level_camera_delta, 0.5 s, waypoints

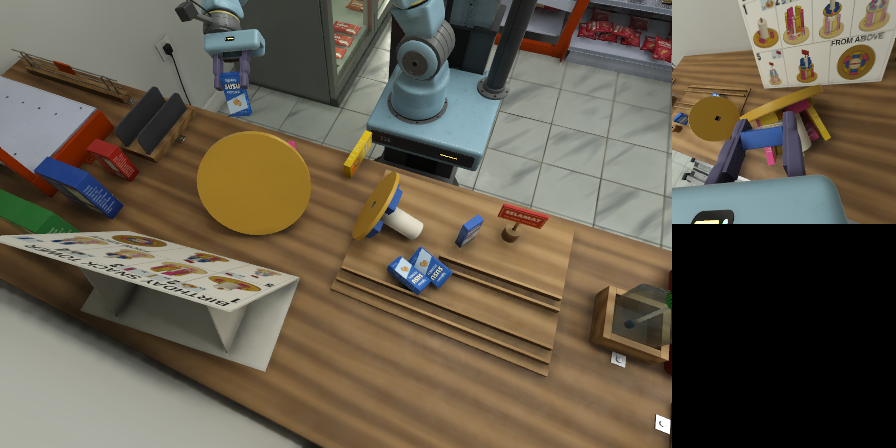R -247 487 574, -3 43 -90, -99 8 7, 38. Base. Camera 1604, -6 87 48, 100 7 0

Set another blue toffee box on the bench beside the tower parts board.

R471519512500502500491 B500500500
